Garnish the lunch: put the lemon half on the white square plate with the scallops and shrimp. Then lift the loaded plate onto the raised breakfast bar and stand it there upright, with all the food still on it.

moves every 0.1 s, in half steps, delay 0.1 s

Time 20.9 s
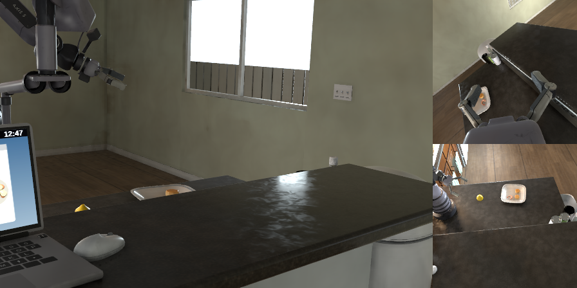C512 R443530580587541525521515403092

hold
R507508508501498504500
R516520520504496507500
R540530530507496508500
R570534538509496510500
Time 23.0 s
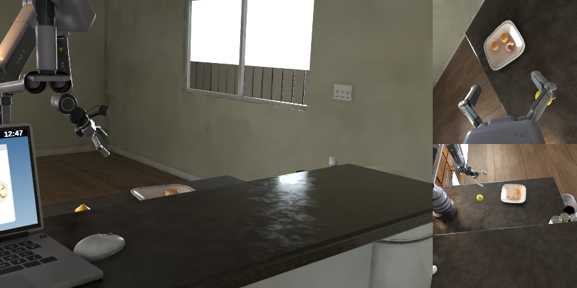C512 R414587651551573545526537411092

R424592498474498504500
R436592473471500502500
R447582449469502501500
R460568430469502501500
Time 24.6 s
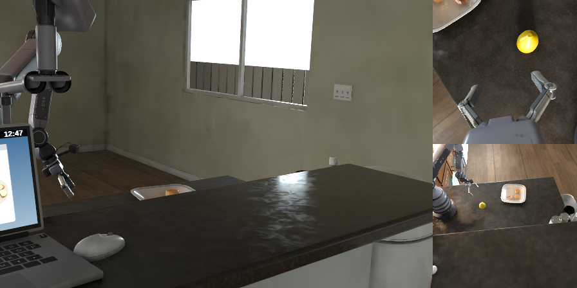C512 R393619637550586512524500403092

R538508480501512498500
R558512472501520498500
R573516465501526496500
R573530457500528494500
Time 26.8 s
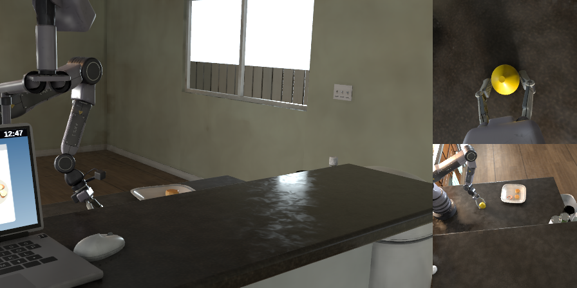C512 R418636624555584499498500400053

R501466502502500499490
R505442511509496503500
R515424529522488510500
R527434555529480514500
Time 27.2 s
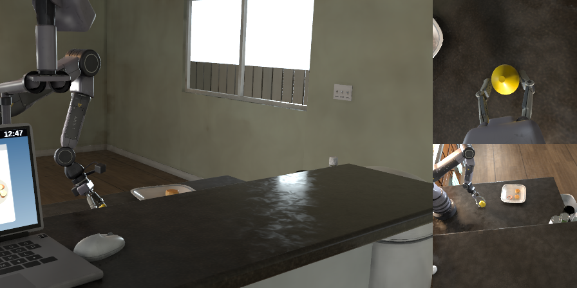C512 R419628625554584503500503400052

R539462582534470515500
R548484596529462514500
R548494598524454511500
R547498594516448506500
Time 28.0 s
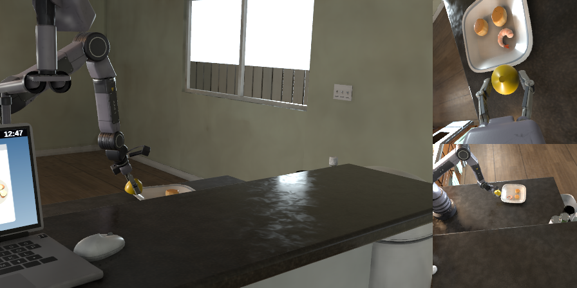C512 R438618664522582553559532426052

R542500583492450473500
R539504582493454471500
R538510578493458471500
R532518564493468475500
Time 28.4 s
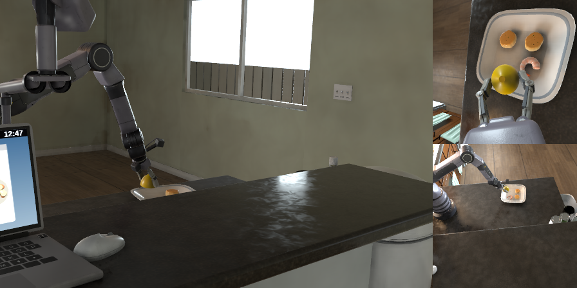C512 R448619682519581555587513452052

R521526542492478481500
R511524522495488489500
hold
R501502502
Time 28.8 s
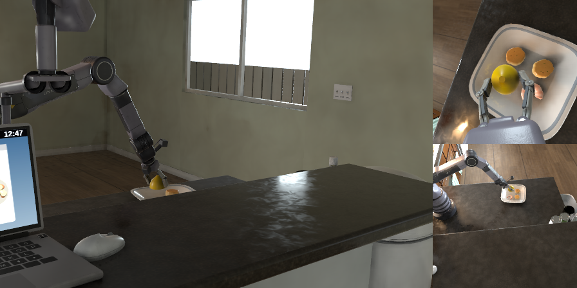C512 R452624690520582554594500465052

hold
hold
R498514499
R496530499
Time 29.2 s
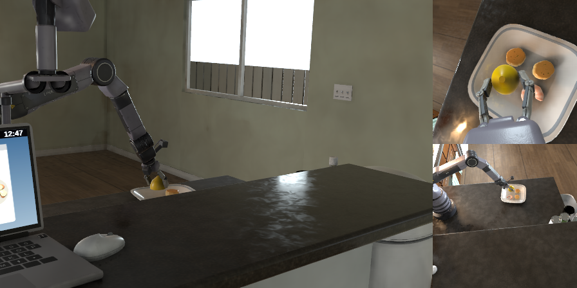C512 R452625690520582554594500465052

R494538500
R496538499
R498532501
R500522500
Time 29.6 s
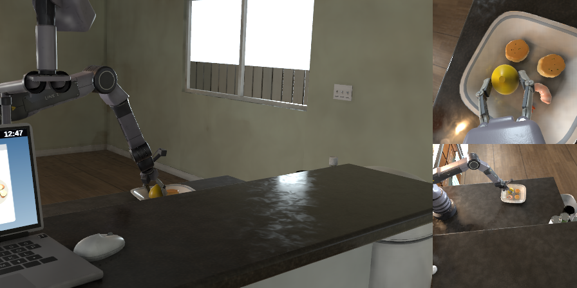C512 R451633690520582554594500465052

R500512500
hold
hold
R500502500500500500512
hold
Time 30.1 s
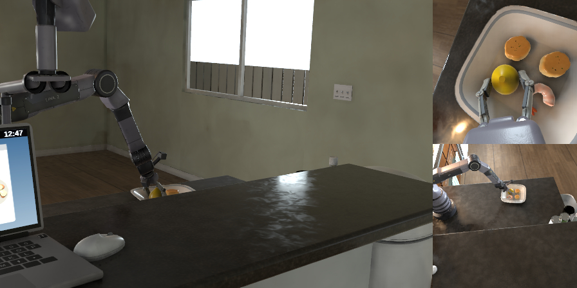C512 R451635690520582554594500465052

hold
hold
hold
hold
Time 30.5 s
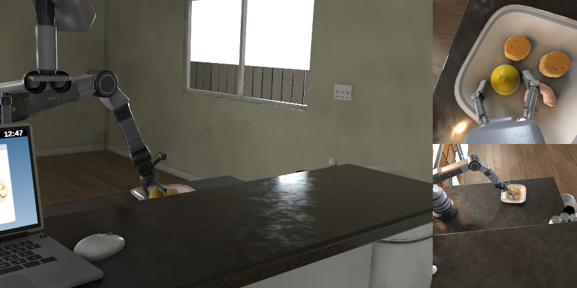C512 R451635690520582554594500465064

R499488496
R496466493
R497450489501500504500
R499446482503504511500
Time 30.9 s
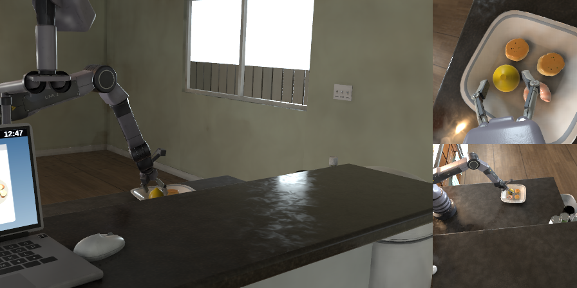C512 R450630689520582554594500465065

R509450474508508519500
R519458465510512526500
R530468453511516536500
R542478444513518544500
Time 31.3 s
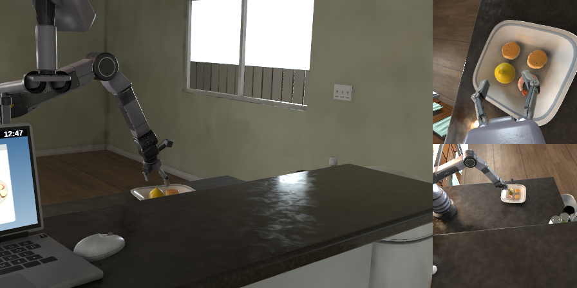C512 R453620683511580558589518459065

R550484437517520549500
R551486434518522553500
R550488437516522554500
R552488436516522552500
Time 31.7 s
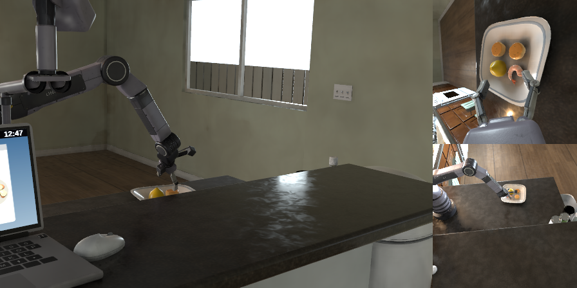C512 R464616669491573568568554451064

R552498436517522549500
R551516441516520547500
R539530455513516538500
R520538475508512527500
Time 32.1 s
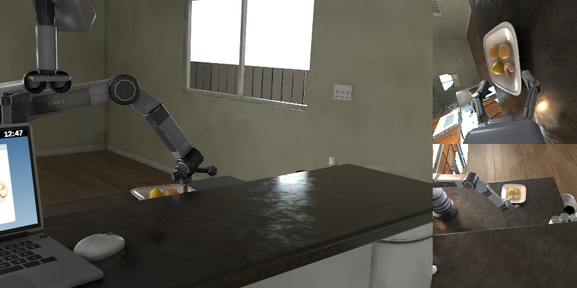C512 R475618654478556580532581451065

R508532491505508515500
R501516498
hold
R500500500
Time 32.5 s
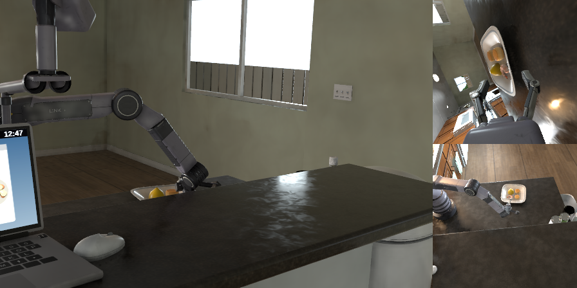C512 R476622653477553582525584452065

hold
R498508507500500500460
R496524520500500500460
R494534529500500500460
R493534533500500500462
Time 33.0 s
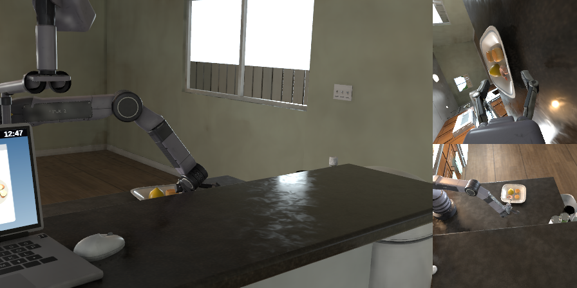C512 R476625655477553582525584452059

R491530534
R492522528
R492516523
R494512523
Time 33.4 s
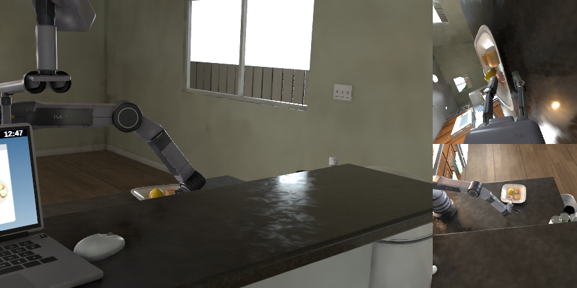C512 R474632663477553582525584452022

R492510521
R490506522
R493502517
R497500509
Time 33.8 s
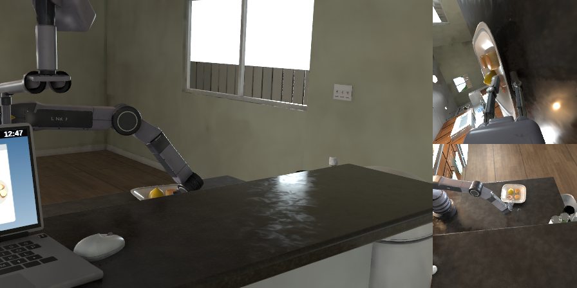C512 R472633667477553581525584452022

R499500502
hold
hold
R500500500500500500478
hold
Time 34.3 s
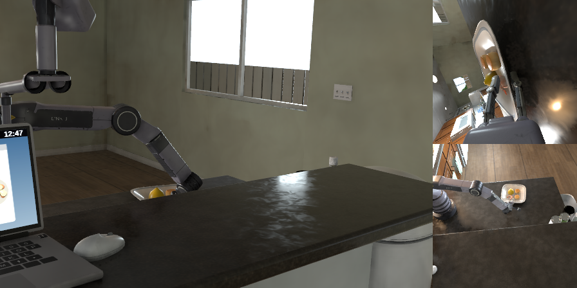C512 R472634668477553582525584452022

hold
hold
R500498500
hold
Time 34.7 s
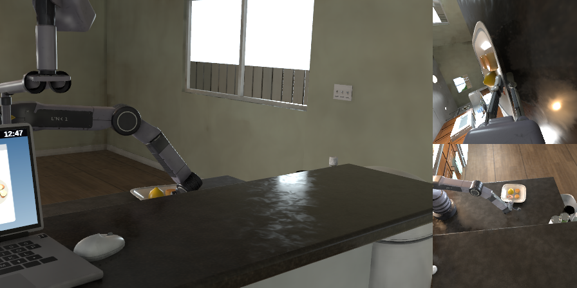C512 R472634668477553581525584452003

hold
hold
R502488499
R502468499
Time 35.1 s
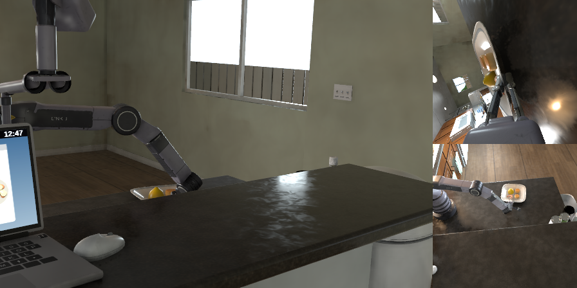C512 R472634668477554581525584452003

R503444497502502501500
R505424488505506503500
R508410479505510503500
R508402470502514501500
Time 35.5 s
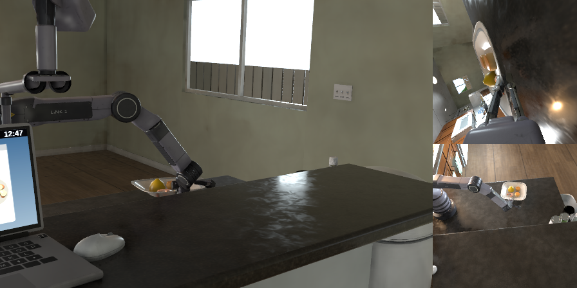C512 R472623667479554582524584451003

R509400468502518501500
R507400469504520501500
R510404464504520501500
R518408455502522501500
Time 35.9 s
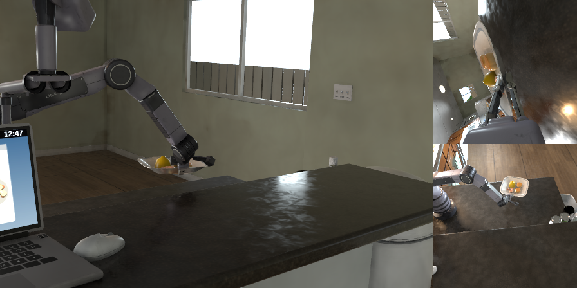C512 R474599659492554584517584448003

R526420446502524501500
R533432438502524501500
R536444431504524501500
R539458428504526501500
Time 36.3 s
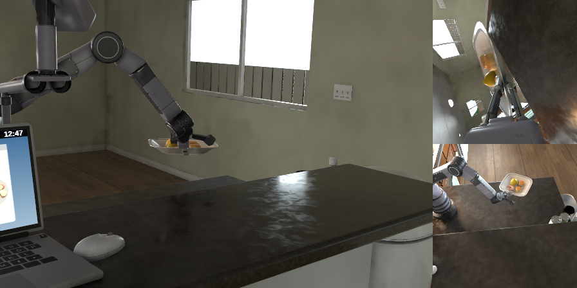C512 R479584648506554584508584446003

R545470426502526501500
R545478426502526501500
R547486425504528499500
R547490425504528499500
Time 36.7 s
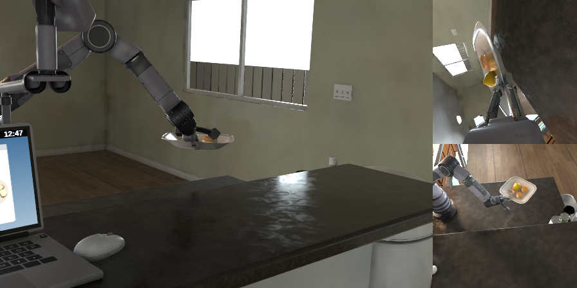C512 R490577629525554580494584446003

R547494427502528499500
R548496429502528499500
R546498430504528499500
R546498432504528499500
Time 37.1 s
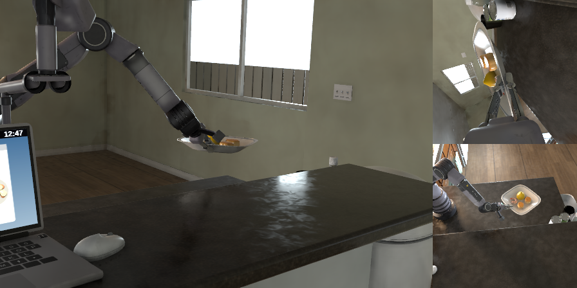C512 R500576613542554573483584448003

R549498433504526499500
R550498431504526499500
R551498433504526499500
R551498434502526499500
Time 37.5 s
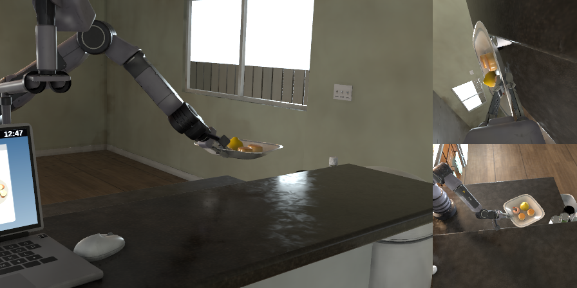C512 R510576600555554564473584452003

R552496436501524498500
R554496436503522497500
R555498433504522499500
R558496435501522498500
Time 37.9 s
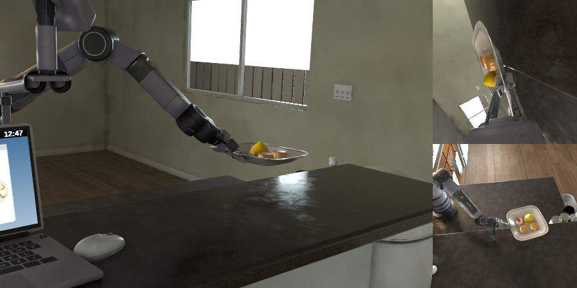C512 R523576583567554551464584459003

R558500435501520498500
R558506437503518497500
R550514443503516497500
R539526457501512498500
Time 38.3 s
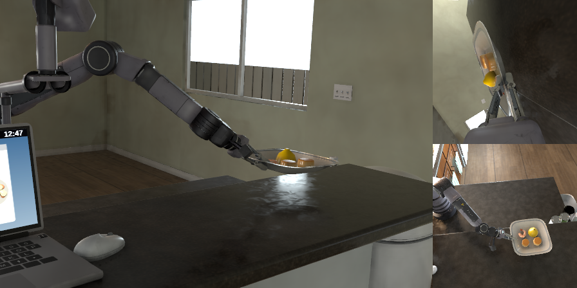C512 R535577569574554540458584465003

R527532471501506498500
R514532485
R507522496
hold
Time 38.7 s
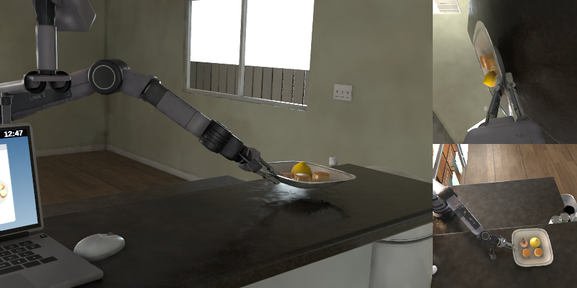C512 R540584564576554537456583467003

hold
R500496500503500495500
hold
hold
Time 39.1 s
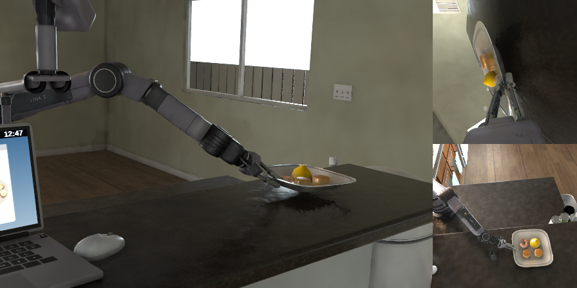C512 R540585564576553537457584467003

R502496499503500497500
hold
hold
hold
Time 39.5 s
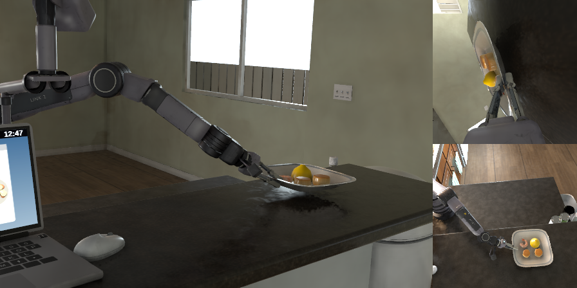C512 R540585564576553537457584467003

hold
R504496499
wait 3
R502500501
R502504501
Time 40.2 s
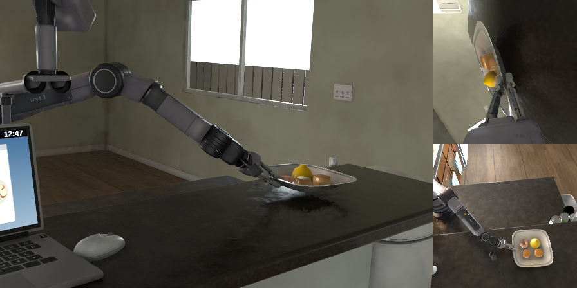C512 R540585564576553537457584467003

R500508500
R500508500
R502508499
R502508499
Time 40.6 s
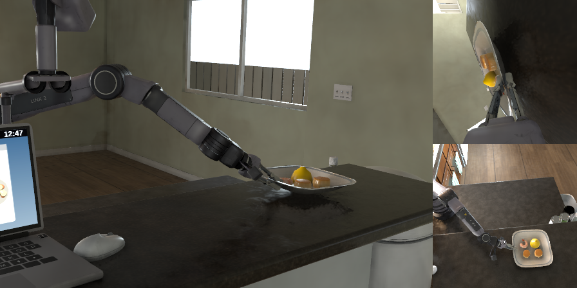C512 R540587564576553537457584467003

R502510499
R502508499
R502508499
R502508499
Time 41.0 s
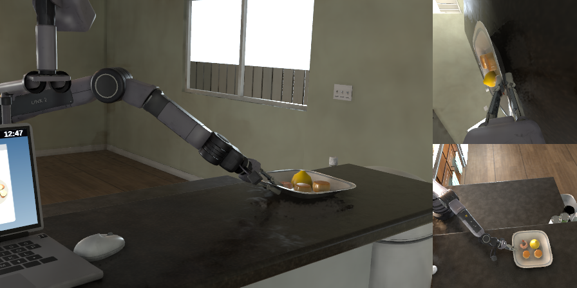C512 R540590564576553537457584467003

R500498500501500498500
hold
hold
hold
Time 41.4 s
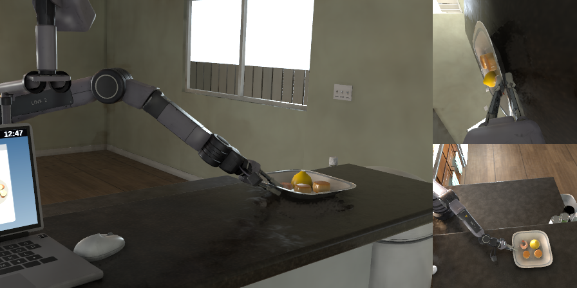C512 R540590564577553537458585467003

hold
hold
R500498500502500499513
R502500499501500502500
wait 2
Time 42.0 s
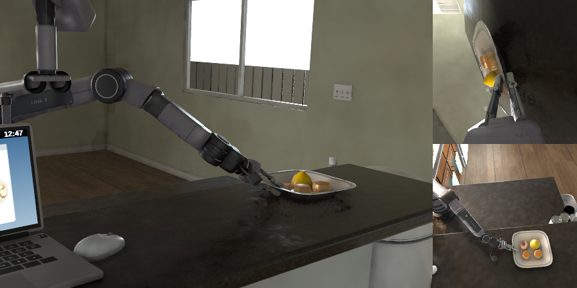C512 R540590564576553537457584467012

hold
R493498496
R483490491
R473484487
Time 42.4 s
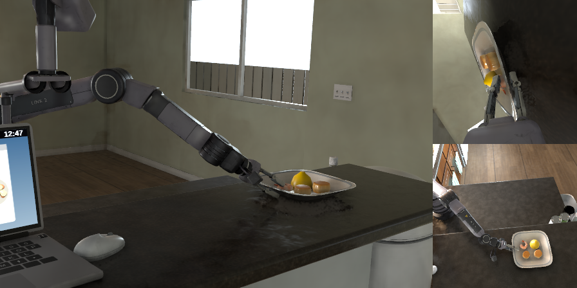C512 R539589563576553537457584467019

R466480483
R468480485
R475484487
R485492492
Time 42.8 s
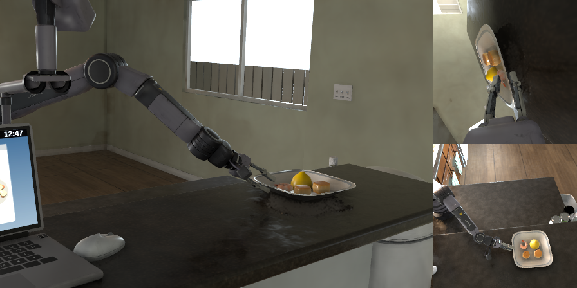C512 R533585560576553537457584467019

hold
hold
R498496501500500500540
R490484495498500501540
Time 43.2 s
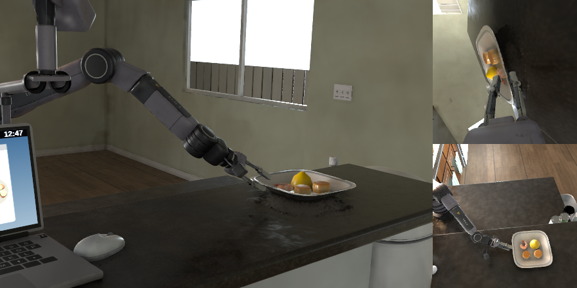C512 R531585559576553537457584467019

R480468489499500502540
R468450485498500507540
R461436480495500510540
R458432477495500510540
